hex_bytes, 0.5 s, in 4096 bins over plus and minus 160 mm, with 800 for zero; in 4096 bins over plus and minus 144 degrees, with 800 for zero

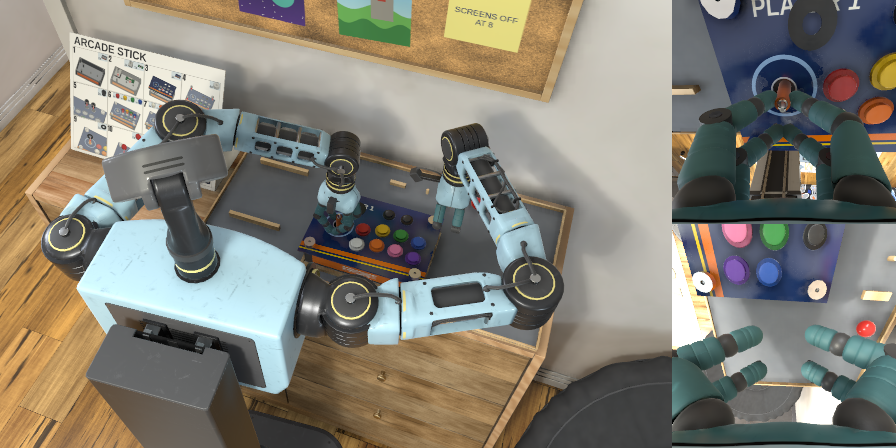R 219 1066 798, 0 100 0, 28 0 96, 31, tips 19 -24 109, 19 24 110, -19 23 109, -19 -23 109. L -16 1128 832, -7 100 -1, 91 6 -41, 8, tips 18 11 131, 19 -13 131, -19 -6 130, -19 5 130. Base. Camera 1227, -1 81 59, 100 1 0

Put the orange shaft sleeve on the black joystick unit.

800800800800800800B80800800800800800800800800800800800800800800800800800800BF180091682E8006898598006B4853800958854800800800
